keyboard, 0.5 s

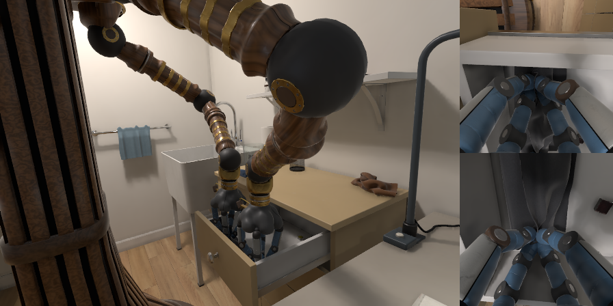R 58 451 625, -5 100 -7, 96 3 -27, 5, tips 0 -14 180, 11 2 181, 0 11 182, -10 2 179. L -38 450 790, -9 100 -1, 27 4 96, 0, tips 0 9 181, 12 -1 181, 2 -10 184, -12 1 182. Base. Camera 494, -1 18 98, 100 7 0

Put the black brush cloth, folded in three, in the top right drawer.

R> d8 f4 w5 i4 l6 x5 L> d8 f4 w5 i4 l6
